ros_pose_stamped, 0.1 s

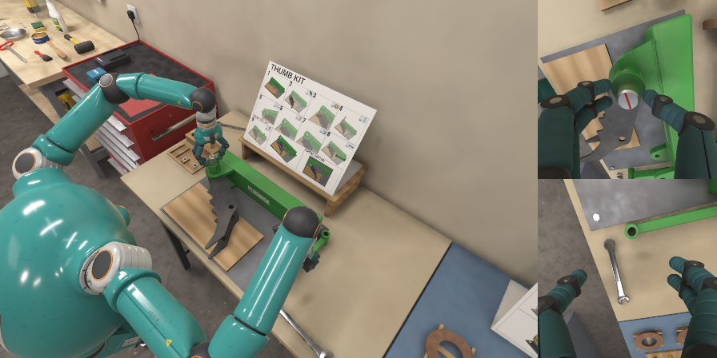R 359 -513 163, -1 0 -100, 98 -17 -1, 98, tips 0 -58 146, 12 57 147, -12 57 147. L 492 -46 165, -2 3 -100, 94 -34 -3, 36, tips 0 27 145, 12 -26 147, -12 -26 147. Base. Camera 81 -682 900, 49 44 -75, 67 -74 0
right_pose: {position: {x: 0.3587, y: -0.5133, z: 0.1633}, orientation: {x: -0.766, y: -0.643, z: 0.001, w: 0.004}}
right_gripper: {position: 0.0977}
right_thumb: {thumb_x: 0.0000, thumb_y: -0.0580, thumb_z: 0.1457}
right_index: {index_x: 0.0115, index_y: 0.0566, index_z: 0.1468}
right_middle: {middle_x: -0.0115, middle_y: 0.0570, middle_z: 0.1467}
left_pose: {position: {x: 0.4920, y: -0.0464, z: 0.1651}, orientation: {x: -0.818, y: -0.575, z: 0.000, w: 0.016}}
left_gripper: {position: 0.0360}
left_thumb: {thumb_x: 0.0000, thumb_y: 0.0272, thumb_z: 0.1450}
left_index: {index_x: 0.0115, index_y: -0.0262, index_z: 0.1466}
left_middle: {middle_x: -0.0115, middle_y: -0.0258, middle_z: 0.1469}
base: {forward: 0.0000, left: 0.0000, turn_left: 0.000}

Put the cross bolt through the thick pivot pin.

right_pose: {position: {x: 0.3587, y: -0.5133, z: 0.1634}, orientation: {x: -0.766, y: -0.643, z: 0.001, w: 0.004}}
right_gripper: {position: 0.0985}
right_thumb: {thumb_x: 0.0000, thumb_y: -0.0582, thumb_z: 0.1457}
right_index: {index_x: 0.0115, index_y: 0.0570, index_z: 0.1468}
right_middle: {middle_x: -0.0115, middle_y: 0.0569, middle_z: 0.1472}
left_pose: {position: {x: 0.4916, y: -0.0461, z: 0.1773}, orientation: {x: -0.822, y: -0.570, z: 0.000, w: 0.016}}
left_gripper: {position: 0.0266}
left_thumb: {thumb_x: 0.0000, thumb_y: 0.0234, thumb_z: 0.1459}
left_index: {index_x: 0.0115, index_y: -0.0213, index_z: 0.1466}
left_middle: {middle_x: -0.0115, middle_y: -0.0206, middle_z: 0.1468}
base: {forward: 0.0000, left: -0.0001, turn_left: 0.000}
